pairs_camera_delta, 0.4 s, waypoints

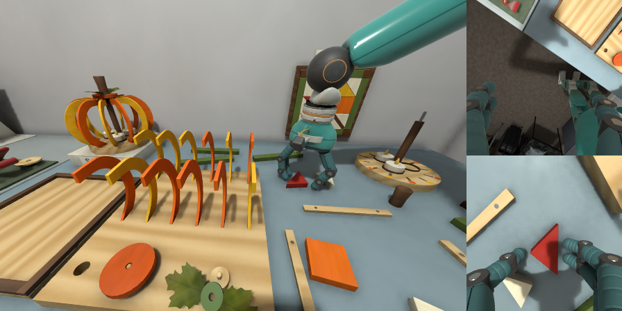R 169 56 388, 0 88 48, -76 -31 57, 51, tips 0 -35 146, 12 33 147, -12 33 147. L -417 -36 -106, 0 88 48, 90 -21 38, 126, tips 0 75 145, 12 -74 147, -12 -74 147. Base. Head -25 29. Camera 234, 0 -88 -48

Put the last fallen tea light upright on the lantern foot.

R: position x=+0 y=-3 z=-1 grip=+3 thumb thumb_x=+0 thumb_y=-1 thumb_z=+0 index index_x=+0 index_y=+2 index_z=+0 middle middle_x=+0 middle_y=+2 middle_z=+0 | L: position x=+0 y=+0 z=+0 | base forward=+0 left=+0 turn_left=+0.0
